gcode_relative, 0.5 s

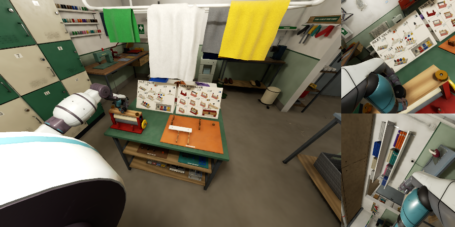R 396 -561 411, 91 39 15, 39 -92 3, 119, tips 21 -14 152, 30 130 154, 6 130 155. L 490 809 197, 0 0 -100, -93 -37 0, 32, tips 29 -33 153, 29 -88 155, 5 -83 153. Base. Head 37 39. Camera 133 53 750, 62 47 -63, 61 -79 0

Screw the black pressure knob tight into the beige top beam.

T2 G91 G1 X0.0 Y0.0 Z0.0 A0.0 B0.0 C0.0 S45.1
T2 M100 (thumb) -2.9 9.4 0.3
T2 M100 (index) 0.5 -8.1 -0.3
T2 M100 (middle) 0.1 -9.3 1.1
